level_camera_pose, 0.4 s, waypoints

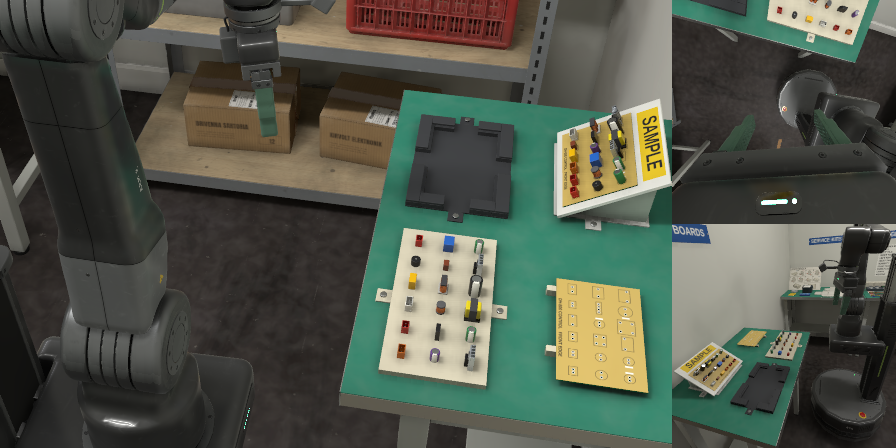R -82 713 960, 8 99 -9, 12 -10 -99, 85. Base. Camera 960, 1 69 72, 100 -1 0
R479678490508599491512490401085 B500500500

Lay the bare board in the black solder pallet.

R508685481526595483550471418025
